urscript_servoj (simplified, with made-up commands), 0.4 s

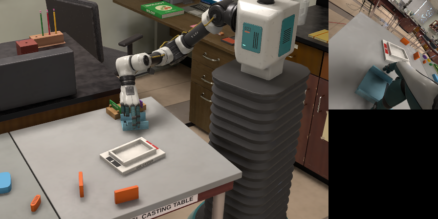R joints 1 46 112 70 -75 -37, 409 -319 33, 0 1 -100, 60 80 1, 96, tips 15 -12 123, 24 105 124, 6 106 125, -10 40 66, -21 39 60. Torso joints 381. Base. Camera 1667 967 1058, -66 -58 -48, -67 74 1
servoj([0.0115, 0.8025, 1.9620, 1.2228, -1.3034, -0.6430])
rq_move(0)
set_thumb([0.015, -0.012, 0.123])
set_index([0.024, 0.105, 0.124])
set_middle([0.006, 0.106, 0.125])
set_ring([-0.010, 0.040, 0.066])
set_little([-0.021, 0.039, 0.060])
set_torso([0.381])
set_base([0.000, 0.000, 0.0000])

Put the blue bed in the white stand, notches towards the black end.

servoj([0.0106, 0.8044, 1.9653, 1.2235, -1.3035, -0.6398])
rq_move(32)
set_thumb([0.015, 0.000, 0.124])
set_index([0.024, 0.090, 0.125])
set_middle([0.006, 0.094, 0.125])
set_ring([-0.010, 0.040, 0.067])
set_little([-0.021, 0.039, 0.061])
set_base([0.000, 0.000, 0.0002])
